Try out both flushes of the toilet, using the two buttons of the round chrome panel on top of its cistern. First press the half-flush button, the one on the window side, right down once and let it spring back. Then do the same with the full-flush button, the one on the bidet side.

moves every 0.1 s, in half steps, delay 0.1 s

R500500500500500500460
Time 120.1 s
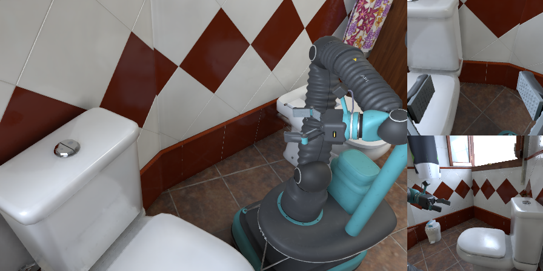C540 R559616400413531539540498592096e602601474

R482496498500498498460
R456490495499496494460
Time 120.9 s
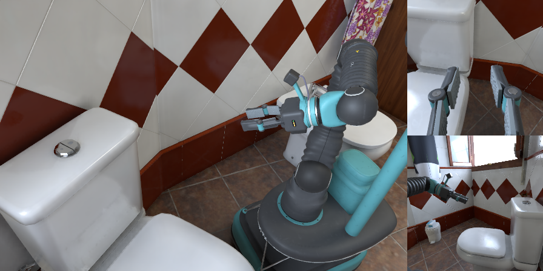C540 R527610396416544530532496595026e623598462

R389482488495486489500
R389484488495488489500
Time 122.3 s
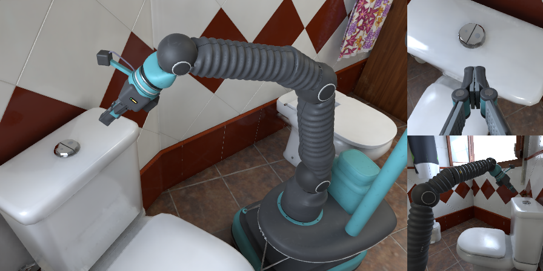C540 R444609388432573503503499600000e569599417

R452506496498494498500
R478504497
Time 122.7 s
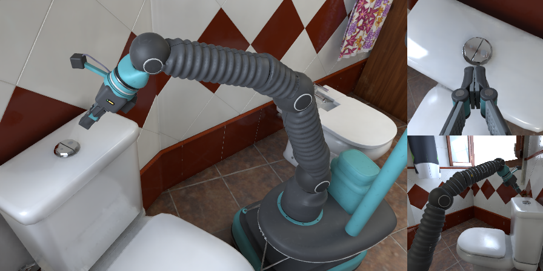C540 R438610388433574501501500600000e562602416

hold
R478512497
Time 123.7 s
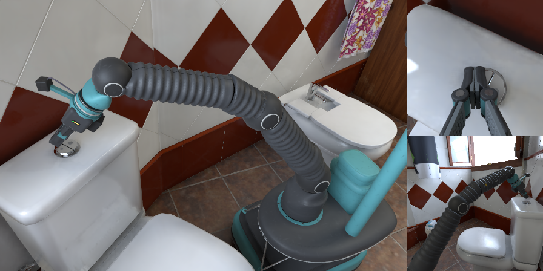C540 R418624385433574501501500600000e543614411

R500530500
R502528500
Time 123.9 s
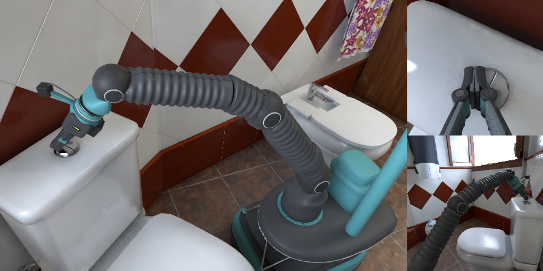C540 R418627385433574501501500600000e545613412

R502528500
R500524500
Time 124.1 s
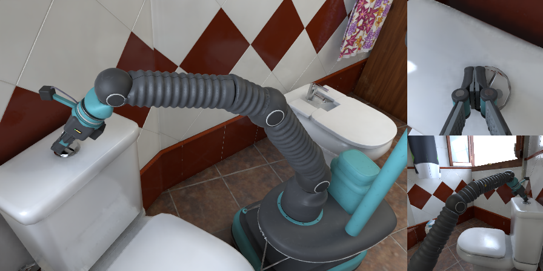C540 R418628385432573501501500600000e546612412

R500520500
R500520500
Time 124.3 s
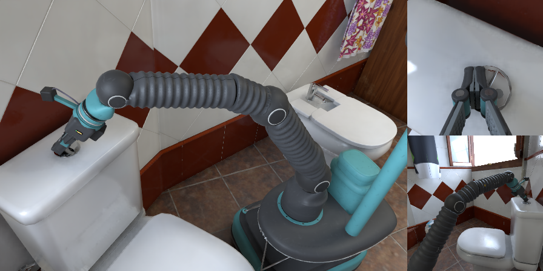C540 R418628385431573501501500600000e547611412

hold
R500516500
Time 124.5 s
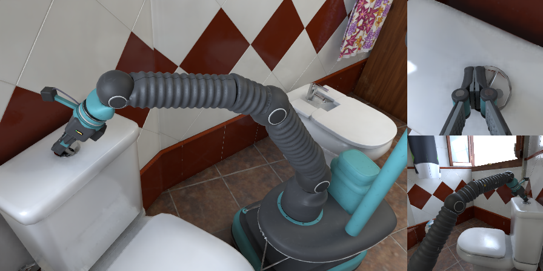C540 R418628385431573501501500600000e547611412

R500500500
R500480502
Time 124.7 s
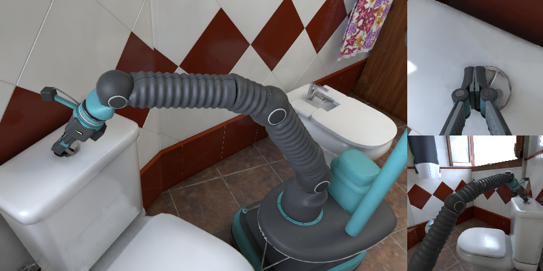C540 R418628385432573501501500600000e546612412

R505468509
R508472519
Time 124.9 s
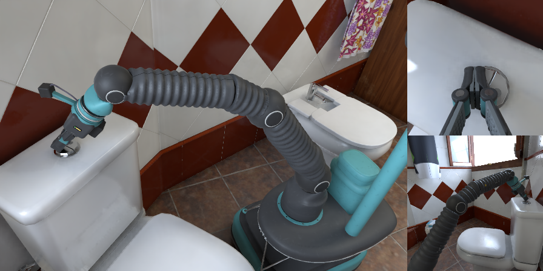C540 R419624386433574501501500600000e545613412

R518482530
R522502537
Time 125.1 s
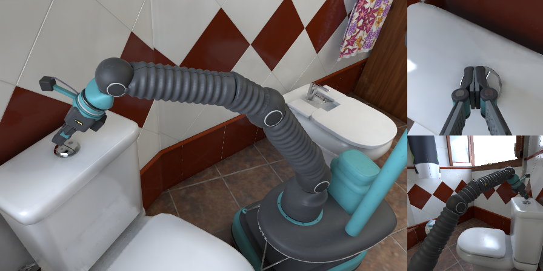C540 R420622389433574501501500600000e547612413

R517520526
R506532513
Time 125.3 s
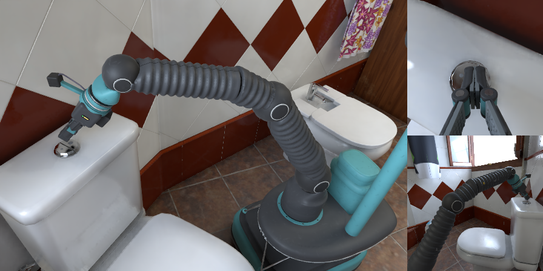C540 R422624392433574501501500600000e551608416

R502536504
R502530502
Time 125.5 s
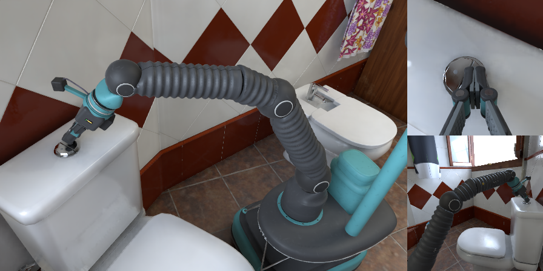C540 R422627392432574501501500600000e552607416

R500526500
hold
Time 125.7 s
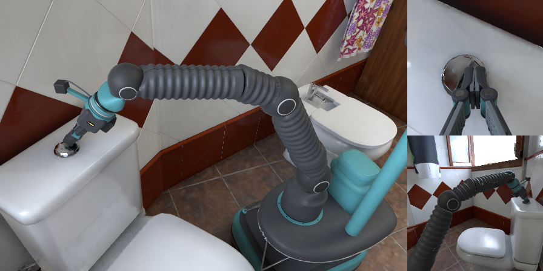C540 R423628393431573501501500600000e553607416

hold
R500492500500500496540
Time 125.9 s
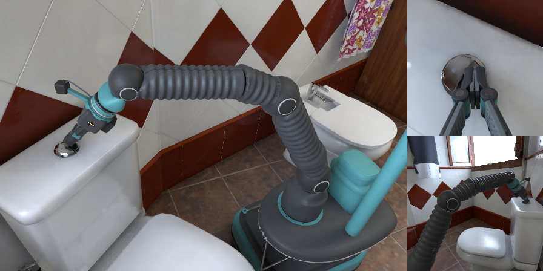C540 R423628393431573501501500600000e553607416

R502460500500500496540
R522432501500500498540
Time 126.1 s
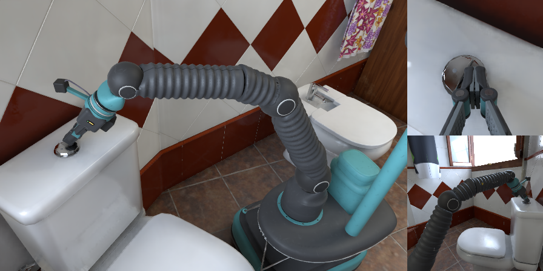C540 R423623393433574501501500600000e552608416

R544420499500500498540
R563412498500500500540
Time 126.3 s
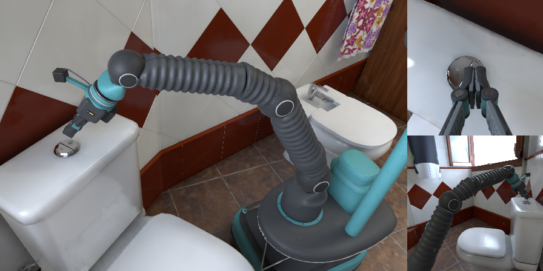C540 R429614393433574501501500600021e554607416

R565420498500500500540
R559430499500500500540
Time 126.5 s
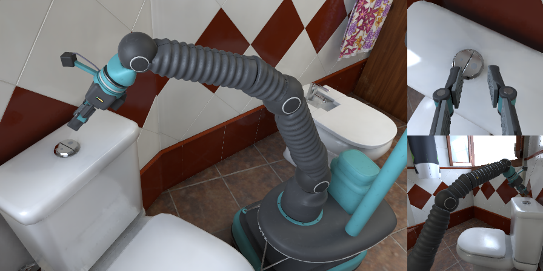C540 R436605393432574501501500600045e558604417

R544450499500500498540
R524474499500500498540
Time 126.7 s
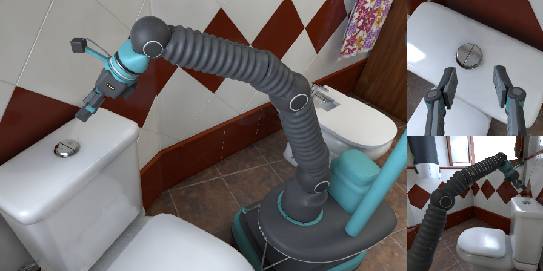C540 R440600392433574501501500600067e560603417

R508490501500500500538
hold
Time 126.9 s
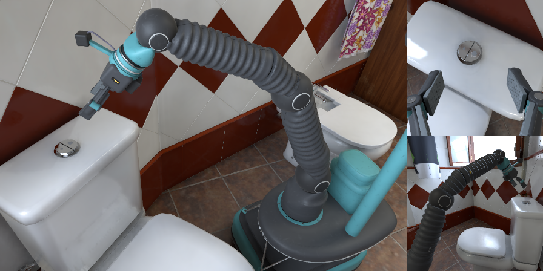C540 R441600392433574501501500600087e561603417

hold
hold
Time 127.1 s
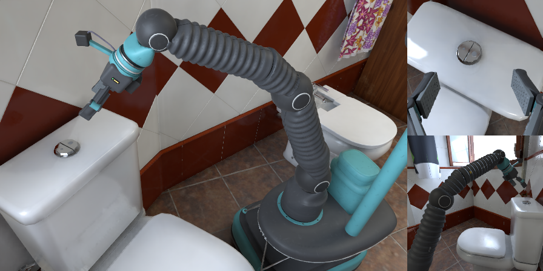C540 R440600392433574501501500600087e561603417

hold
hold
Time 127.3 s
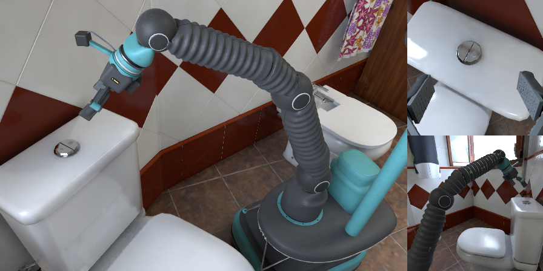C540 R440600392433574501501500600096e561603417

hold
hold
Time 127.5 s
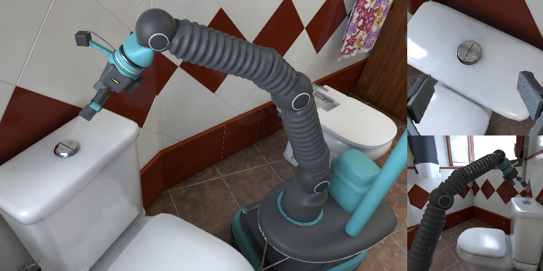C540 R440600392433574501501500600096e561603417

hold
hold
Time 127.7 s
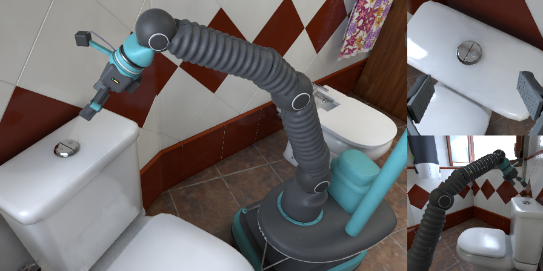C540 R440600392433574501501500600096e561603417

hold
hold
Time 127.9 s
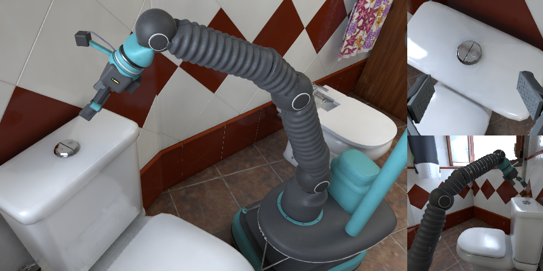C540 R440600392433574501501500600096e561603417

hold
hold
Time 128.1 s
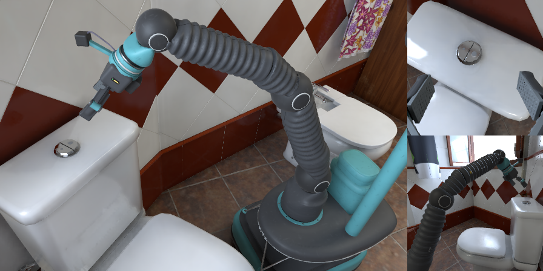C540 R440600392433574501501500600096e561603417

hold
hold
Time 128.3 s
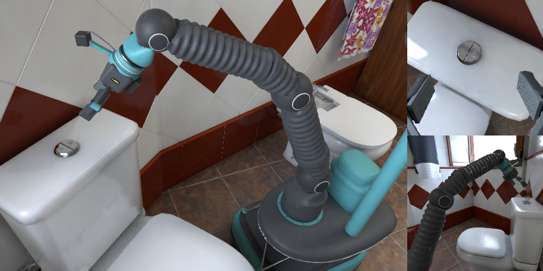C540 R440600392433574501501500600096e561603417

hold
hold
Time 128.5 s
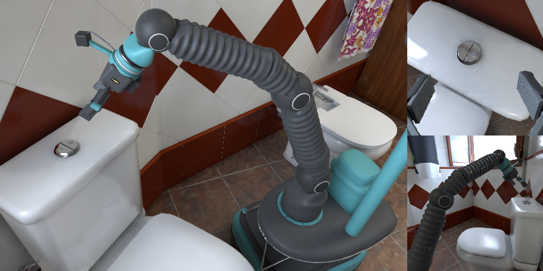C540 R440600392433574501501500600096e561603417

done
